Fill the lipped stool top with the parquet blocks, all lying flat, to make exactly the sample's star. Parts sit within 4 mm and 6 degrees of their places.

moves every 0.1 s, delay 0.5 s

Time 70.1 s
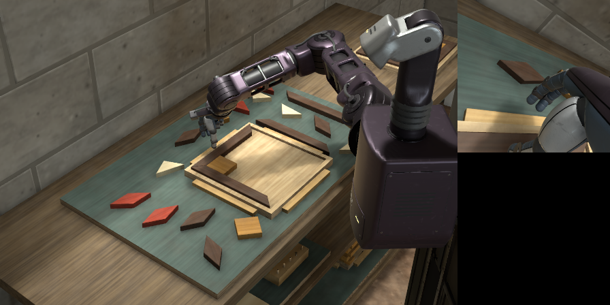C537 R484758607502600494467507594047t513510605i520569606m505569605r492534555l483533550e556696604

R489500524502519500500i500500501e474493493
R488501531502527500500
R489499533502530500500e461489485
R494501529502529499500e462493482
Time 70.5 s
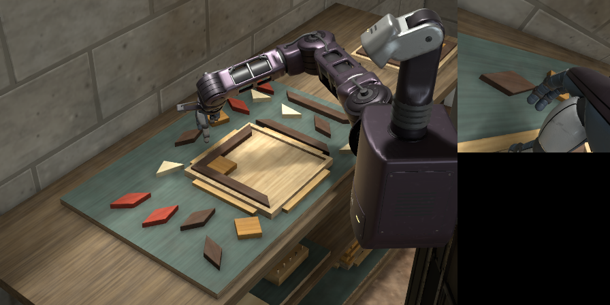C537 R481758613502600495482505598048t513509605i520570605m506570605r492534555l483533550e551696603

R497497524503525500500e467497483
R500499518502520499500e473501483
R501499512502514499500
R501499506501508500500
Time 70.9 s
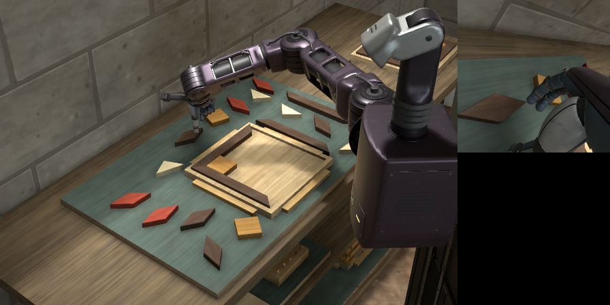C537 R476759625500600496518503598048t513509605i520570606m505570605r492534555l483533550e536692598

R501499502501504500500
hold
hold
hold
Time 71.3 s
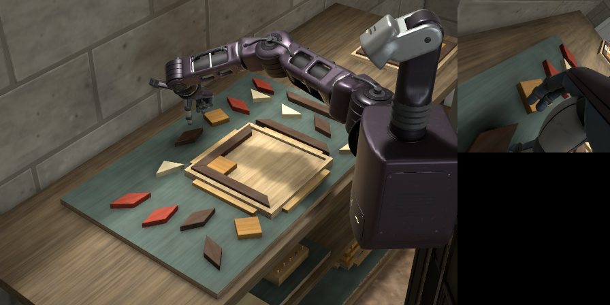C537 R475758634501600499546501589048t513509605i520570606m505570605r492534555l483533550e525691591

hold
R502500499
R503499499
hold
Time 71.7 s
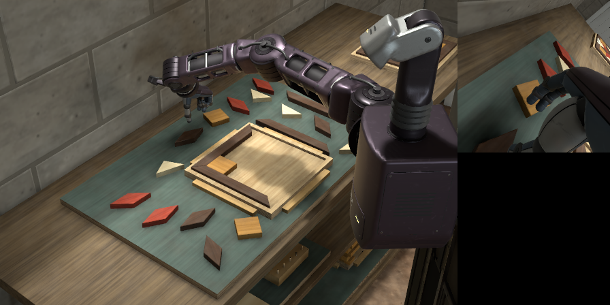C537 R474758635501600500549500587048t513509605i520570606m505570605r492534555l483533550e523692590

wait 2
B499499500
B495494500
B488486500
B480476500
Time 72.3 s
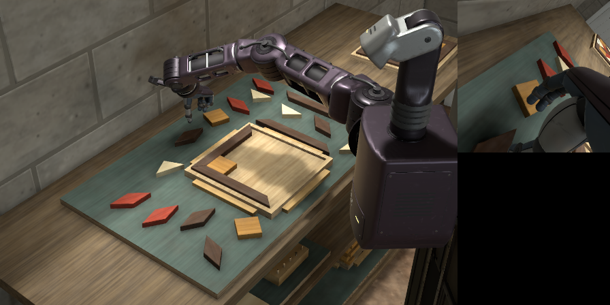C537 R475758635501600500549500587048t513509605i520570606m505570605r492534555l483533550e524692591

B472467500
B466460500
B463456500
R500499498 B460452500
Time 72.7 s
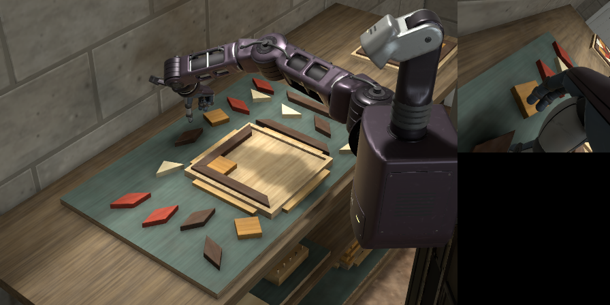C537 R476758637501600500549499587048t513509605i520570606m505570605r492534555l483533550e526692593

B458450500
B458450500
B459452500
B462455500
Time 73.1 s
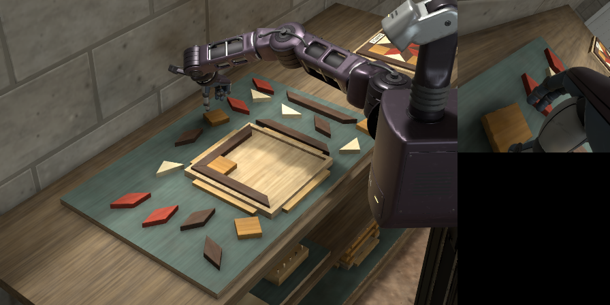C537 R488758652501600500549500587048t513509605i520570606m505570605r492534555l483533550e535692605

B465459500
B470465500
B478474499
B485483499
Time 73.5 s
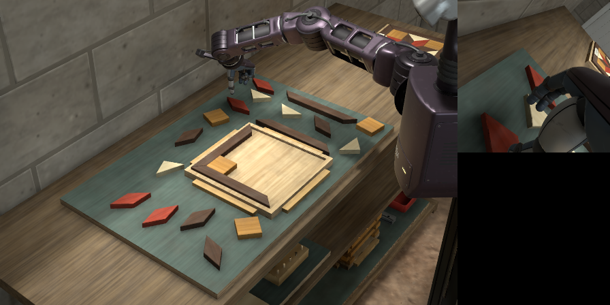C537 R505758674501600500549500587048t513509605i520570606m505570605r492534555l483533550e552692627

B494493500
hold
hold
hold
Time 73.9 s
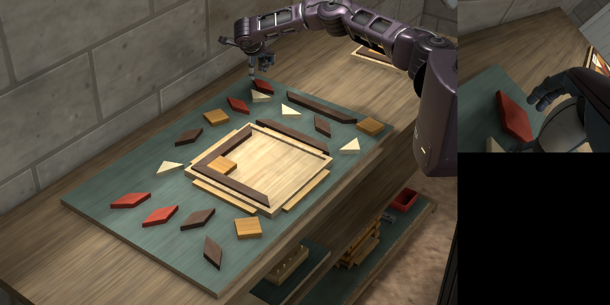C537 R522758694500600499549501587048t513509605i520570606m505570605r492534555l483533550e570692648

hold
hold
hold
R501509500
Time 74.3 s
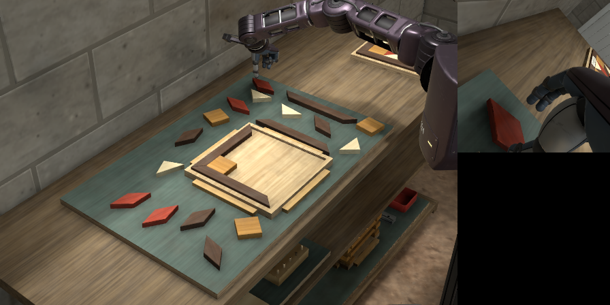C537 R521758693501600500549500587048t513509605i520570606m505570605r492534555l483533550e570692649

R502520502
R501522502
R500517500500500501500
R501513499
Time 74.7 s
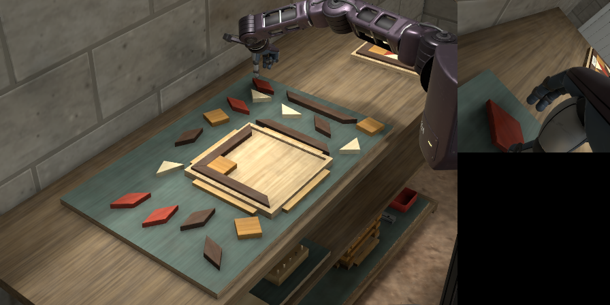C537 R521758694501600500549500587048t513509605i520570606m505570605r492534555l483533550e570692649

R501511498
R501509498
R501506499
hold
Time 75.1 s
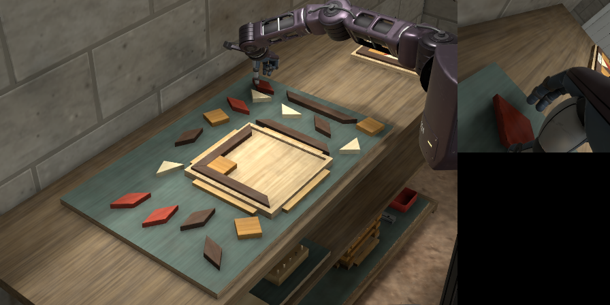C537 R521767695501600500549500587048t513509605i520570606m505570605r492534555l483533550e568697647

hold
hold
hold
Rt500505500i500495500m500494500
